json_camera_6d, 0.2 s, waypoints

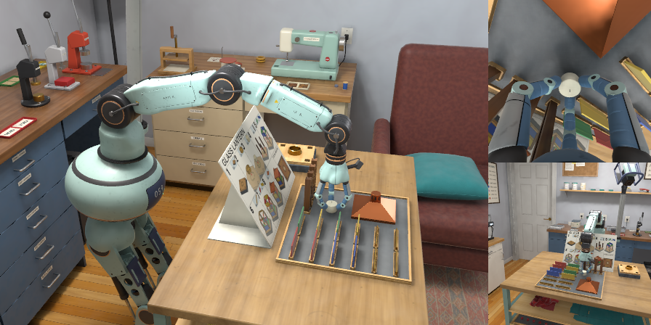R 273 126 1602, 1 88 48, -9 48 -88, 31, tips 0 -23 146, 21 12 146, -20 12 147. Base. Camera 1780, 0 -88 -48
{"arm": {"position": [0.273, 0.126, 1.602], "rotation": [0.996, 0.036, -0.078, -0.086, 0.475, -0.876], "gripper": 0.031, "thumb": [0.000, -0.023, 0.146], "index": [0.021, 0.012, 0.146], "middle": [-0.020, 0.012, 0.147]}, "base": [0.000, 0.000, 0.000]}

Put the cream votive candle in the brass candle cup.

{"arm": {"position": [0.272, 0.097, 1.589], "rotation": [0.996, 0.038, -0.077, -0.086, 0.476, -0.875], "gripper": 0.016, "thumb": [0.000, -0.018, 0.144], "index": [0.016, 0.009, 0.144], "middle": [-0.013, 0.008, 0.144]}, "base": [0.000, 0.000, 0.000]}
